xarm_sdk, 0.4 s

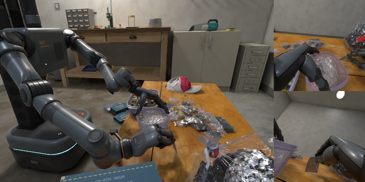R 794 -347 487, 74 48 -47, 55 -3 83, 0, tips 16 37 124, 24 51 125, 6 49 125, -14 43 58. L 723 -199 492, 24 -59 -77, -93 -38 0, 96, tips 17 31 111, 30 -111 121, 6 -110 123, -18 -106 121. Camera 780 -787 835, -19 91 -37, 98 20 -2
right.set_servo_cartesian([794.3, -347.2, 486.7, 119.7, -16.7, 113.6])
right.set_gripper_position(0)
right.move_thumb(16.1, 37.4, 124.5)
right.move_index(23.8, 50.5, 125.0)
right.move_middle(5.6, 49.3, 125.1)
right.move_ring(-13.5, 42.6, 57.7)
left.set_servo_cartesian([723.0, -199.1, 491.8, -179.9, -39.5, -68.0])
left.set_gripper_position(850)
left.move_thumb(17.3, 30.9, 110.7)
left.move_index(29.6, -111.2, 121.0)
left.move_middle(5.6, -109.8, 122.9)
left.move_ring(-17.9, -106.1, 121.4)

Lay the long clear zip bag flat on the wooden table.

right.set_servo_cartesian([779.8, -352.9, 470.5, 121.0, -17.0, 113.2])
right.set_gripper_position(4)
right.move_thumb(17.3, 48.9, 120.9)
right.move_index(22.9, 44.8, 123.2)
right.move_middle(5.6, 44.3, 122.6)
right.move_ring(-13.3, 42.7, 57.7)
left.set_servo_cartesian([723.5, -198.8, 488.9, -179.3, -39.3, -68.3])
left.move_thumb(14.7, 26.9, 112.7)
left.move_index(30.7, -106.8, 122.0)
left.move_middle(4.6, -107.8, 123.9)
left.move_ring(-18.1, -105.8, 121.4)
